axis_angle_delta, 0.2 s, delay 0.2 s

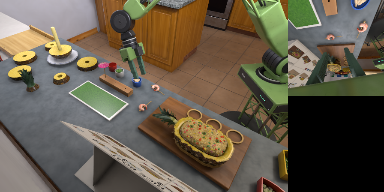R 843 104 146, -24 40 -88, -65 -75 -17, 48. Base. Camera 897 767 650, -8 -72 -69, -99 11 -1

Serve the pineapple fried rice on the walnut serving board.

position: -5.4 -5.1 -6.3; rotation: 0.05 0.27 -0.96 27.5
base: 0.0 0.0 0.0
